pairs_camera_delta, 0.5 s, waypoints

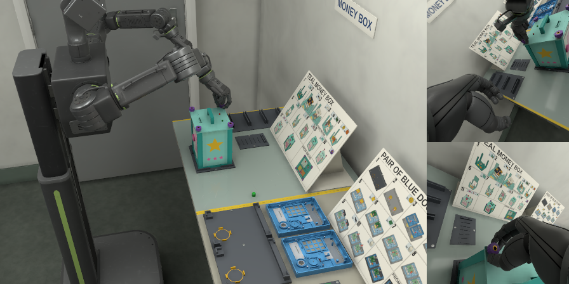R 32 -143 1768, 1 81 59, 92 22 -32, 13, tips 12 26 104, 20 53 104, 6 51 104, -8 36 47, -18 35 42. L -122 -336 1923, 1 82 58, -96 -16 25, 30, tips 13 -18 104, 20 -60 105, 5 -61 105, -8 -34 56, -18 -33 50. Base. Camera 1092, -2 -82 -58

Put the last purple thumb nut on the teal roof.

R: position x=+1 y=+1 z=+0 grip=+11 thumb thumb_x=+0 thumb_y=-8 thumb_z=-1 index index_x=+0 index_y=+7 index_z=+0 middle middle_x=+0 middle_y=+7 middle_z=+0 ring ring_x=+0 ring_y=+0 ring_z=+1 little little_x=+0 little_y=+0 little_z=+1 | L: position x=+0 y=+0 z=+0 grip=+1 thumb thumb_x=+1 thumb_y=+0 thumb_z=+0 index index_x=+0 index_y=+0 index_z=+0 middle middle_x=+0 middle_y=+0 middle_z=+0 ring ring_x=+0 ring_y=+0 ring_z=+0 little little_x=+0 little_y=+0 little_z=+0 | base forward=+0 left=+0 turn_left=+0.0
